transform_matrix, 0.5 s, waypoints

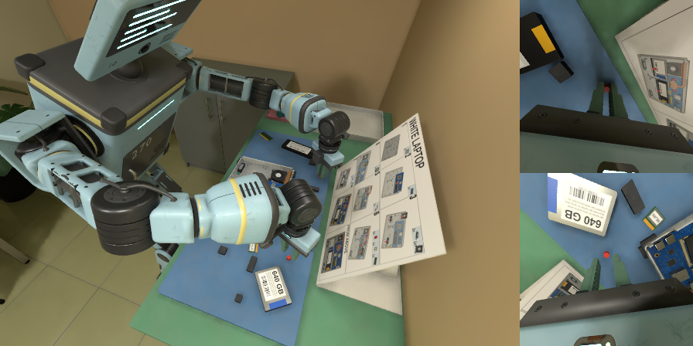R 640 -176 49, 0 0 -100, -92 40 0, 23. L 669 167 22, 1 0 -100, 71 -70 1, 11. Base. Camera 666 -494 646, -24 67 -71, 94 34 1
right matrix: -0.399 -0.917 0.003 0.640 -0.917 0.399 0.000 -0.176 -0.002 -0.003 -1.000 0.049; gripper: 0.023
left matrix: 0.701 0.713 0.008 0.669 0.713 -0.701 0.001 0.167 0.006 0.005 -1.000 0.022; gripper: 0.011
base: 0.000 0.000 0.000

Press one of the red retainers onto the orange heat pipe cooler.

left matrix: 0.701 0.713 0.009 0.658 0.713 -0.701 0.001 0.159 0.007 0.006 -1.000 0.054; gripper: 0.000
